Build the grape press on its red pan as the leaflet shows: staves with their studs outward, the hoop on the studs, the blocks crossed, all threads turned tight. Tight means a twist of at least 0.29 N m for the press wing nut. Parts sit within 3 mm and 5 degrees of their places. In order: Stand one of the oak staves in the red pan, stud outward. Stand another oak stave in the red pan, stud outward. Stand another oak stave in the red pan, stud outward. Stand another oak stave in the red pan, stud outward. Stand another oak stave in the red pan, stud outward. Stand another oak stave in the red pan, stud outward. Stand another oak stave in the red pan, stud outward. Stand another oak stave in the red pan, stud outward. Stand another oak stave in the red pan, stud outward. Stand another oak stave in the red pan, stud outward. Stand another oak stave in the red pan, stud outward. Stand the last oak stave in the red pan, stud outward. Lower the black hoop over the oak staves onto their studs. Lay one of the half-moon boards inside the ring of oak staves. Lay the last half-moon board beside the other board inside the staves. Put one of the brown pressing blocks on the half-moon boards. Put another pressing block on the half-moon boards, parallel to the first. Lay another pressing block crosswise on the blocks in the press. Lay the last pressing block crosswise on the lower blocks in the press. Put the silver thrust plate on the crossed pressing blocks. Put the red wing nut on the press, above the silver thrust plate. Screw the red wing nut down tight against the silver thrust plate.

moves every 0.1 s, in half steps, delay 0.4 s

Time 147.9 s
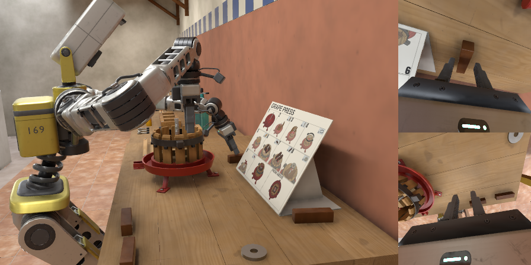C513 R491556481500600501515501401028e464527421 L535605599541591510476500597046e443550611

hold
hold
L500510500
L498520499
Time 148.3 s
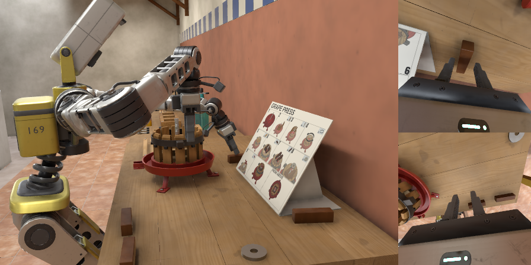C513 R491560479500600501515501401028e462530419 L535605599541591510476500597046e443550611

L500528497
L500528497498498499500
L498522499
L499514502500500500460
L500506500500500500460
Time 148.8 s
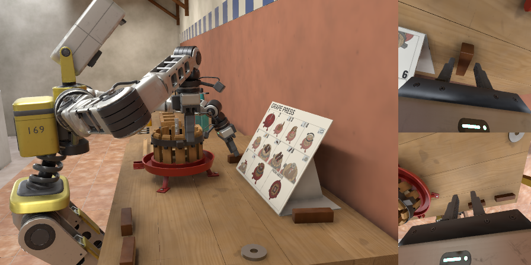C513 R491561479499600501515501401028e462531418 L535607599541591510476500597046e443551611

L498502499500500500466
hold
L500498500
L500488500
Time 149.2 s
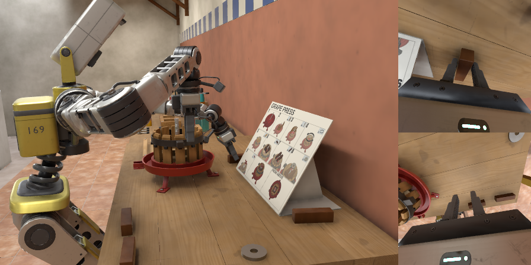C513 R491560479499600501515501401028e462530419 L535611599541591510476500597027e442553611

L500470500
L497438497500504500500
L491412492500510500500
L480394483500522500500
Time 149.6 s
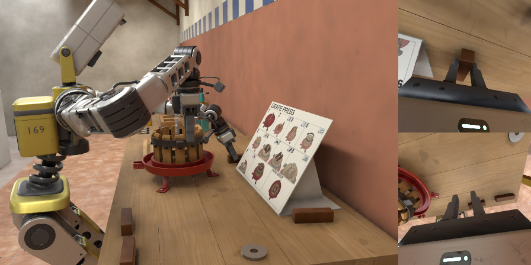C513 R491561479499600501515501401028e462530419 L534611599541591510476500597027e442553611

L468386473500534500500
L453388463500548500500
L442398454500558500500
L434410448499566502500
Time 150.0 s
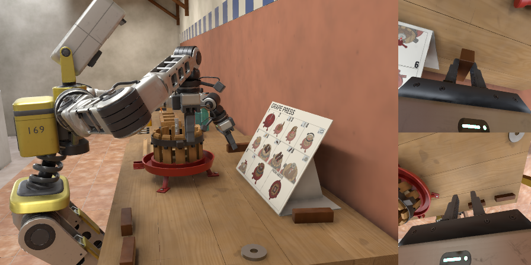C513 R491561479499600501515501401028e462530419 L534599598541591509479500598027e442547614

L427420444499572502500
L424432442499574502500
L422440443500574500500
L422450443500574500500
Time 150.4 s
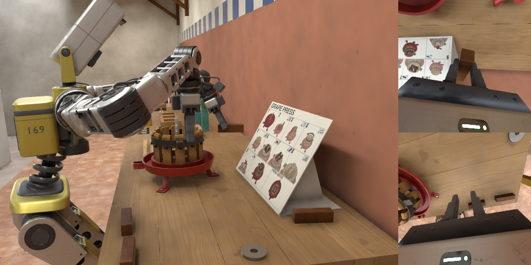C513 R491561479499600501515501401028e462530419 L522574589542590492518500598027e436538624

L421458445499572502500
L423472446499572502500
L427488450499568502500
L438516456499560502500
